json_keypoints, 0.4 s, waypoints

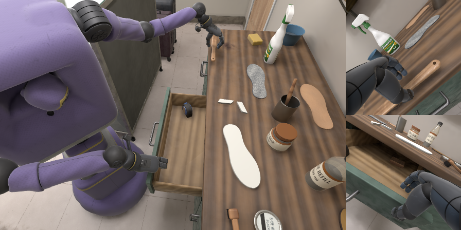R 420 209 127, -17 16 -97, 70 71 -1, 50, tips 17 8 106, 26 74 106, 7 74 106. L 93 841 244, -1 4 -100, -73 -68 -2, 36, tips 17 -14 105, 26 -66 106, 7 -66 106. Camera 709 111 834, -50 34 -80, 60 80 -3
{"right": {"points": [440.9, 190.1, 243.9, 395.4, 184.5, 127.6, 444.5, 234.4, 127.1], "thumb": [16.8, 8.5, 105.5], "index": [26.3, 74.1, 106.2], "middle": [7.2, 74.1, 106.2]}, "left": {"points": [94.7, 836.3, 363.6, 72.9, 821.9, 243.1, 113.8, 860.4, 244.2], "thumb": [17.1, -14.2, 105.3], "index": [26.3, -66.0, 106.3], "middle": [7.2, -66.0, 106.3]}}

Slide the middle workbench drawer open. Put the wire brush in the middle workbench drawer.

{"right": {"points": [432.2, 198.3, 212.1, 389.6, 189.3, 95.0, 438.4, 239.0, 94.1], "thumb": [16.9, 7.3, 105.5], "index": [26.3, 72.5, 106.2], "middle": [7.2, 73.0, 106.3]}, "left": {"points": [97.1, 838.9, 336.9, 75.2, 824.4, 216.5, 116.3, 863.0, 217.6], "index": [26.3, -66.4, 106.3], "middle": [7.2, -65.8, 106.5]}}
